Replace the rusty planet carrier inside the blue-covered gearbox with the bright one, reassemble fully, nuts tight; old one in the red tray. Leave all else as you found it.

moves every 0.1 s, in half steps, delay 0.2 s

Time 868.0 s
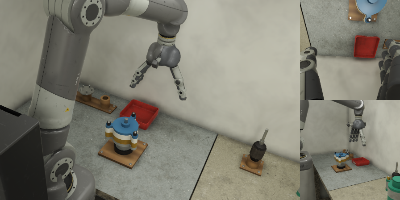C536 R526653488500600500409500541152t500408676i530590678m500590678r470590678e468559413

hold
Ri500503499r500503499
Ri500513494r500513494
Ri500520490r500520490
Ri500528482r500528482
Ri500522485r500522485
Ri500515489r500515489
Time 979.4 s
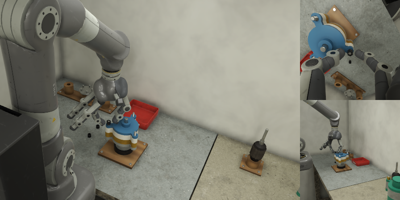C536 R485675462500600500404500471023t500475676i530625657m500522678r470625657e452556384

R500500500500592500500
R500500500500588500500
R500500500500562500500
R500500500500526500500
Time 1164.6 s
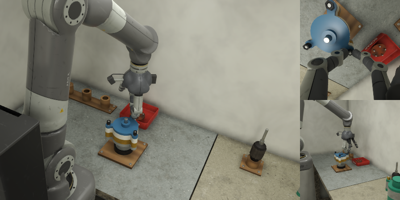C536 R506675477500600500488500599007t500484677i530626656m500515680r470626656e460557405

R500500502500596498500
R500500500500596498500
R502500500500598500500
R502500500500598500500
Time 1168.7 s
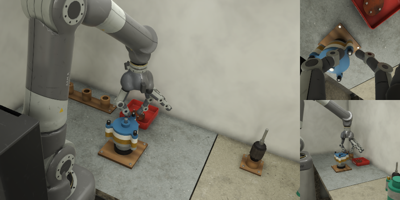C536 R506675478500600500584500555024t500475676i530625657m500523678r470625657e460557406

R500500500500404500500
R500500500500404500500
R500500500500404500500
R500500500500404500500
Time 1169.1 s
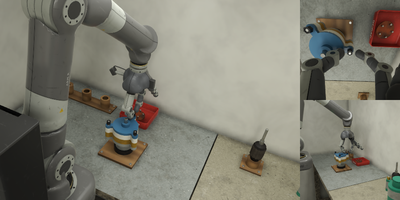C536 R506675478500600500534500594024t500475676i530625657m500523678r470625657e460557406

R500500500500402500500
R500500500500402500500
R500500500500404500500
R500500500500404500500
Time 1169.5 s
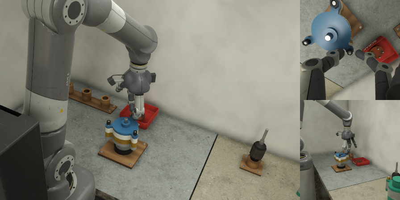C536 R506675478500600500461500592024t500475676i530625657m500523678r470625657e460557405

R500500500500404500500
R500500498500404500500
R500500500500404500500
R500500500500426500500
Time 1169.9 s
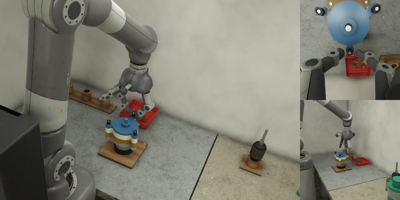C536 R506675478500600500409500541024t500475676i530625657m500523678r470625657e460557405

R502500500500466500500
hold
R500500500
hold
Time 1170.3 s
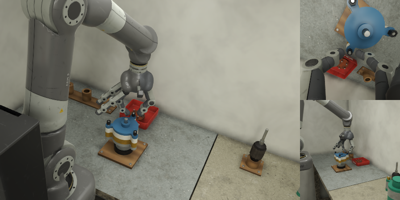C536 R506675478500600500401500490024t500475676i530625657m500523678r470625657e460557405

Rt500510500i500501499m500490500r500501499
hold
Rm500491500
hold
Rt500505499m500494499
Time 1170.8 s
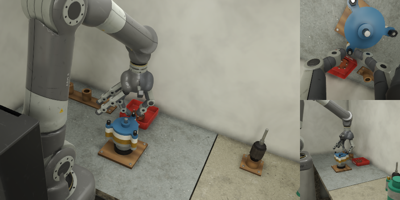C536 R506675478500600500400500490013t500480676i530626656m500517678r470625656e460557405

Rt500507499m500492498
Rt500509498m500490497
Rt500510497m500488495
Rt500511496m500486494
Rt500512495m500484493
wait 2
R498502500500518500500
R498502500500540500500
R498502500500562502500
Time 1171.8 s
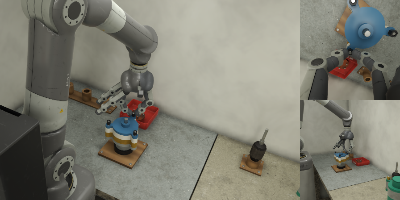C536 R506675478500600500400500490006t500485677i530626656m500515679r470626656e460557405

R498502500500578502500t500501499m500496499
R498502500498588500500t500502498m500495498
R498502500498594500500t500503497m500493497
R500502500500594500500t500505496m500491495
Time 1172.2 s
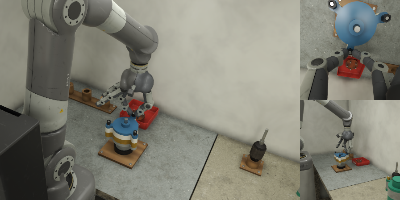C536 R506675478500600500406500534007t500484677i530626656m500515679r470626656e460557405

R500500500500594500500t500507496m500489495
R500500500500594500500t500509497m500488495
R500500500500592500500
R500500500500594500500
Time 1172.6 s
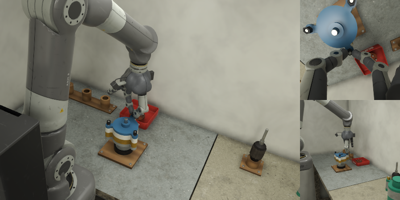C536 R506675478500600500452500587007t500483675i530626656m500514678r470626656e460557406

R500500500500594500500t500503501m500497500
R500500500500594500500t500504501m500495500
R500500500500594498500t500505501m500493500
R500502500500592498500t500507500m500490498
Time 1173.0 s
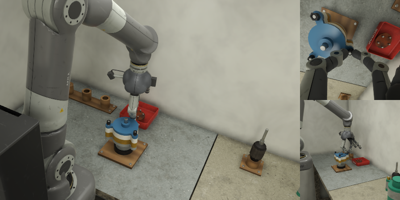C536 R506675478500600499521501598007t500484676i530626656m500515678r470626656e460557406

R500502500500592500500t500508499m500488497
R500504500500594500500t500509496m500486494
R500504500500594500500
R500504500500592500500
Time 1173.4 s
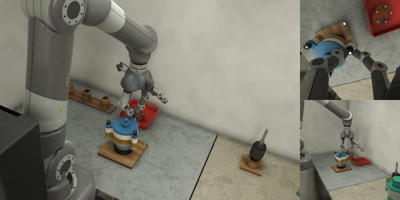C536 R506675478500600500580500559007t500484678i530626656m500515680r470626656e460557405

R502504500500582500500t500501497m500496497
R500504500500568500500t500501496m500496496
R500502500500544500500t500502495m500495496
R500500500500518500500t500504495m500492495
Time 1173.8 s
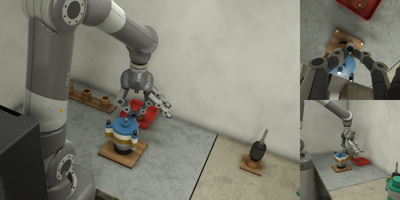C536 R506675478500600500599500488008t500484677i530626656m500515679r470626656e460557406

R500500500t500506497m500490496
Rt500507500m500487496
Rt500501503m500498501
Rt500500501m500499500
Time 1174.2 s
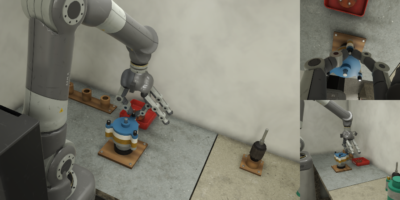C536 R506675478500600500597500474006t500485673i530626656m500515677r470626656e460557406

Rt500499498m500500499
Rt500498498m500501499
Rt500496499m500502499
Rm500502499
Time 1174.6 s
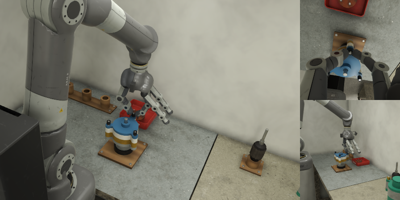C536 R506675478500600500597500475008t500485674i530626656m500516678r470626656e460557406

Rt500497500
Rt500499500m500503500
Rt500497501i500499501m500504500r500499501
R500502500500494500500t500496502m500503501
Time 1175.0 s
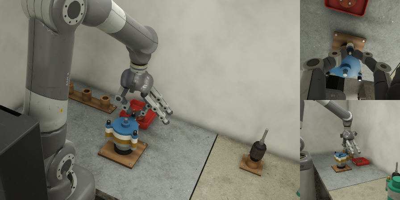C536 R506675478500600500597500475013t500481673i530626656m500518677r470626656e460557406

R502506500500484500500t500496502m500502501
R502508500500484500500t500497502
R500504500500492500500t500498501m500501500
hold
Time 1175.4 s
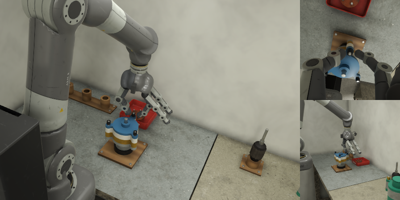C536 R506676478500600500598500482020t500478675i530625656m500521678r470625656e460557406

Rt500499500
Rt500501500m500499500
Rt500505500m500495500
hold
Rm500495500
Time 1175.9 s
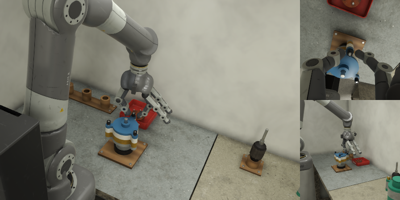C536 R506676478500600500599500484021t500477676i530625657m500522678r470625657e460557406

Rt500505500m500495500
Rt500501500m500499500
Rt500509496i500498502m500486494r500497503
Rt500520490i500495505m500469483r500493506
Rt500529485i500492507m500458474r500493506
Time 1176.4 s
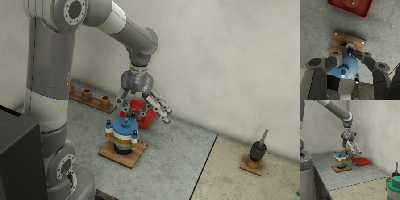C536 R506676478500600500599500484011t500482676i530625657m500516678r470625657e460557406

Rt500528485i500492507r500492506
Rt500530484i500492506m500456472r500492506
R500498500500514500500i500491507m500457472r500492506
R500498500500536500500i500493505m500457473r500492505
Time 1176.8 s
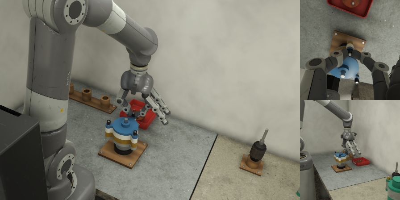C536 R506677478500600500599500484006t500484675i530619662m500513676r470618663e460557406

R500498498500552500500t500529484i500497502m500458473r500492505
R500498498500560500500t500528485m500458474r500492505
R500498498500564500500i500499501m500459474r500492505
R500498498500564500500i500498501r500492505
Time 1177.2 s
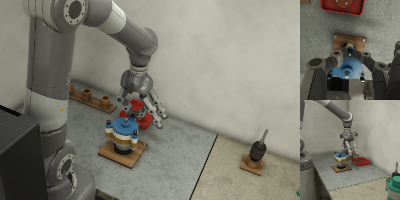C536 R506677478500600500592500461006t500484675i530609670m500513676r470608669e460557406

R500498498500562500500
R500498498500558500500i500499500m500459475
R498498498500540500500
R498498498500518502500
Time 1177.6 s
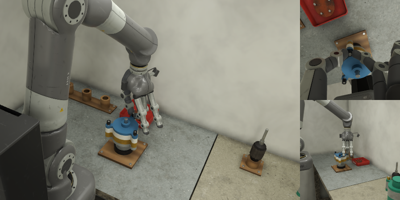C536 R506677478500600500563500423006t500484675i530604673m500514677r470600675e460557406

Ri500506496r500500499
hold
Rt500526487i500506497m500461477
Rt500513495i500503498m500480491r500500501
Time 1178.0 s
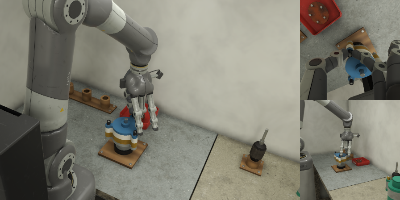C536 R506676478500600500550500413006t500484675i530601674m500514677r470600675e460557407

Rt500499500i500499501m500500501r500498501
Rt500498500i500496502m500502500r500498501
Rt500497500i500495503m500503500r500499501
Rt500497499m500504499
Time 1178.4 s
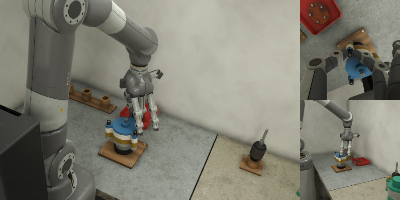C536 R506676478500600500550500413007t500483675i530604673m500514677r470601674e460557406

Ri500501500m500504500r500502499
Rt500498500i500504498r500503498
Ri500505497
R496492498r500503498
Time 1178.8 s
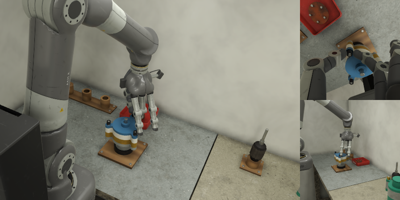C536 R506676478500600500550500413015t500480675i530600675m500518677r470601674e460557406

R498476500
R499456496500484500500
R501438492500460500500i500506496r500505497
R502440486500438500500t500499500i500511492m500501500r500512492
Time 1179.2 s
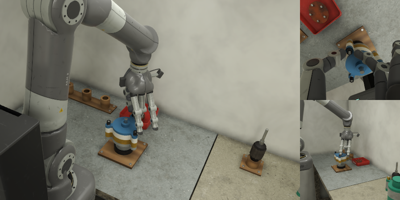C536 R506674477500600500548500413017t500479675i530605672m500520677r470605671e459557405

R502458482500422500500t500498501i500510493r500515490
R503474480500414500500i500510493m500502501r500513490
R503486480500408500500i500510492r500508493
R503492480498406500500i500506495r500505496
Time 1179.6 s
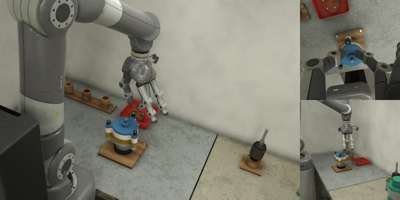C536 R506662475500600500581500442018t500478675i530613666m500520677r470615665e456556398

R503496480498406500500i500505496
R503498480500408502500i500504496
R503500478500408502500
R503500480500406500500i500503497r500501499
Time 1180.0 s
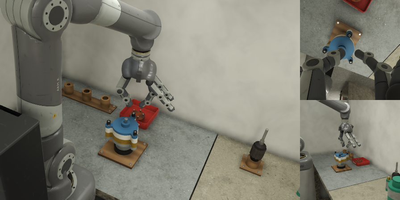C536 R507660470500600500600500509021t500477676i530622660m500521678r470622659e454556394

R501498480500406500500i500505496r500501499e487500488
R501498480500408500500
R503500480500408500500i500503497
R503500480500408500500
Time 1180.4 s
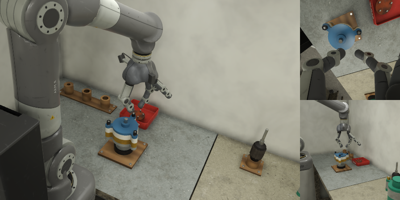C536 R507660466500600500569500572021t500477676i530622660m500521678r470624657e453556391

R503498478500408500500
R501498480498406500500
R503498480498406500500
R503500480500408500500
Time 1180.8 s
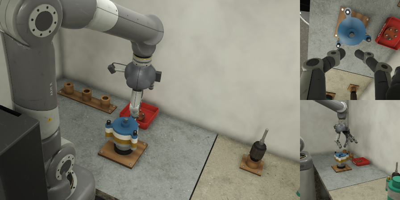C536 R507659461500600501506499600021t500477676i530625657m500521678r470625657e451556388

R503504478500408500500
R503510480500408500500
R503520480500406500500
R503532480500408500500
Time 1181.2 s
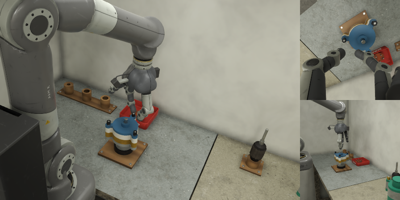C536 R508660456500600500438500579021t500477676i530625657m500521678r470625657e450556384

R500546484500426500500
R501554490500452500500
R501548494500476498500
R500536498
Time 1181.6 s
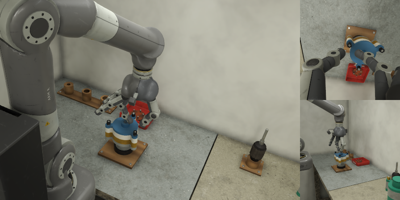C536 R508667452499600500403499524021t500477676i530625657m500521678r470625657e452556383

R500520500500500500500
hold
hold
hold
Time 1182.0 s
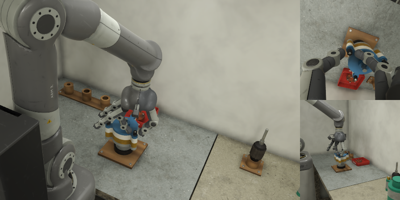C536 R508675452500600500401500514021t500477676i530625657m500521678r470625657e453556387

Rt500506500i500502499m500493500r500502498
hold
Rt500506500r500501499
hold
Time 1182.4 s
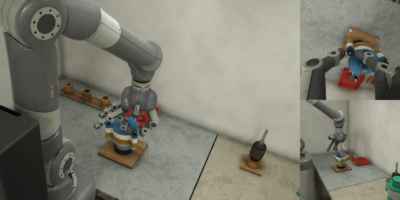C536 R508675452500600500401500514020t500477676i530625656m500521678r470625657e453556387

Rm500497499
Rt500503499m500496498
Rt500504499m500495498
Rt500505499m500494498
Rt500506498m500493497
Rt500506498
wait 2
R498498500500520500500
R498498500500544500500
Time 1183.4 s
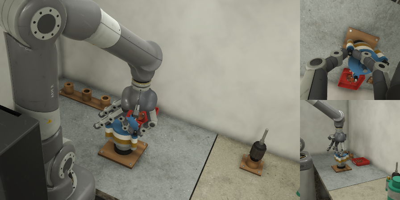C536 R508675452500600500401500514009t500483676i530625657m500515678r470626655e453556387

R500498500500568500500
R500500500500588500500
R498500500500596500500
R498498500500596500500
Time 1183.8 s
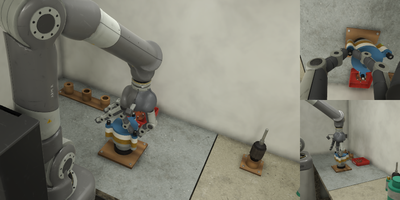C536 R508675452500600500410500544009t500483676i530625657m500515678r470626655e453556387

R500498500500594500500
R500500500500594500500
R500498500500596500500
R500498500500596500500
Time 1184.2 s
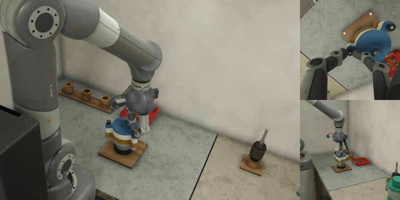C536 R508675452500600500462500593009t500483676i530625657m500515678r470626655e452556388

R500500500500596500500
R500500500500594500500
R500498500500594500500
R500498500500596500500
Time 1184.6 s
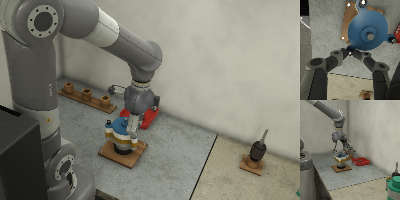C536 R508675452500600500535500594009t500483676i530625657m500515678r470626655e452556388

R500500500500596500500
R500500500500596500500
R500498500500596500500
R500498500500594500500
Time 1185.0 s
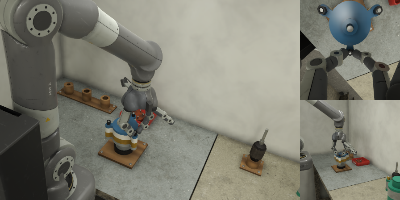C536 R508675452500600500589500546009t500483676i530625657m500515678r470626655e451556389

R500498500500594500500
R500500500500596500500
R500500500500596500500
R500498500498594500500
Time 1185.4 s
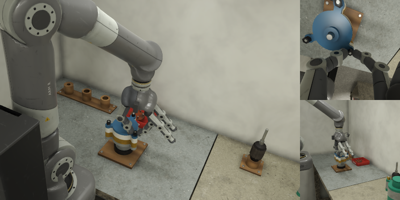C536 R508675452499600500597501475009t500483676i530625657m500515678r470626655e451556389

R500498500498594500500
R500500500500596500500
R500498498500596498500
R500498498500594500500
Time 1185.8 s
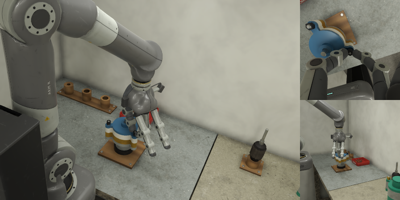C536 R508675452500600500555500417009t500483676i530625657m500515678r470626655e450556390

R500500500500596500500
R500500500500594500500
R500498498500582500500
R500498500500564500500
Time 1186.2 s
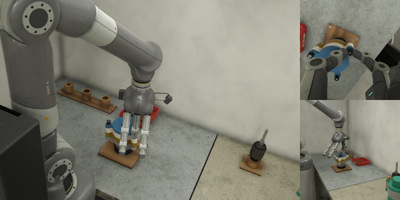C536 R508675452500600500485500401009t500483676i530625657m500515678r470626655e450556390

R500500500500536500500
R500500500500512500500
hold
hold
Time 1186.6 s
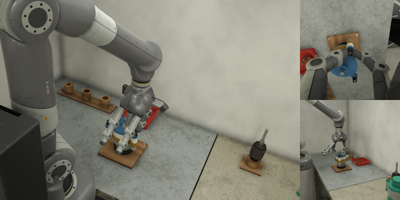C536 R508675452500600500441500419009t500483676i530625657m500515678r470626655e449556391

Rt500500499m500499500
Rt500500499i500501500m500499500
Rt500499500m500501500
Rt500498500m500502500
Rt500497500m500503499
Rt500496500m500504500
Rt500494500i500499500m500505500
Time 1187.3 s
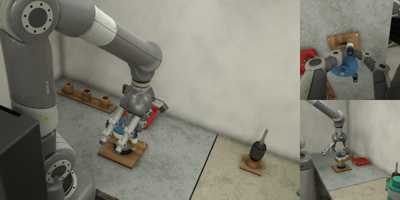C536 R508675452500600500440500420012t500481676i530626656m500517678r470626655e449556391

Ri500499501r500499501
hold
hold
R500498498500492500500r500499501
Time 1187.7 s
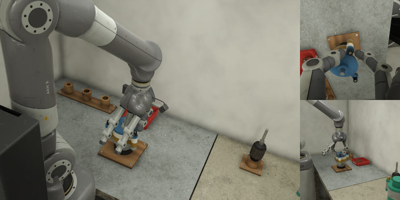C536 R508675452500600500440500420022t500476676i530625656m500522678r470626656e449556391

R500498498500458500500
R500500500500422500500
R500502500500406500500
R500500500500402500500
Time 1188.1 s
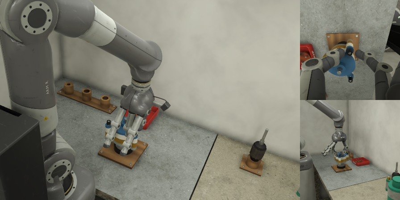C536 R508675452500600500460500409024t500475676i530625657m500522678r470625657e449556390

R500500500500402500500
R500500500500402500500
R500500500500404500500
R500498500500404500500
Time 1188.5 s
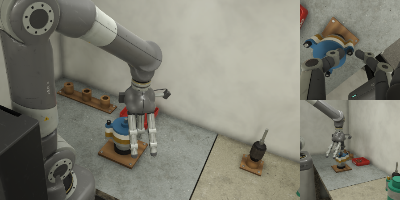C536 R508675452500600500533500406024t500475676i530625657m500522678r470625657e450556390

R500498500500404500500
R500500500500404500500
R500500500500404500500
R500500500500404500500
